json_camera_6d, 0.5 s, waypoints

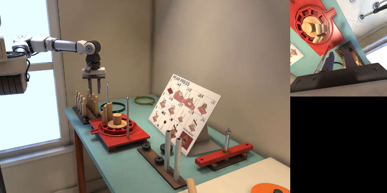R -259 -27 1263, -1 94 33, -99 3 -12, 30. Base. Camera 1349, 2 -95 -32
{"arm": {"position": [-0.259, -0.027, 1.263], "rotation": [0.122, 0.333, -0.935, -0.992, 0.027, -0.120], "gripper": 0.030}, "base": [0.000, 0.000, 0.000]}

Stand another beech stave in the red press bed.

{"arm": {"position": [-0.286, -0.029, 1.400], "rotation": [0.455, 0.301, -0.838, -0.890, 0.139, -0.433], "gripper": 0.030}, "base": [0.000, 0.000, 0.000]}
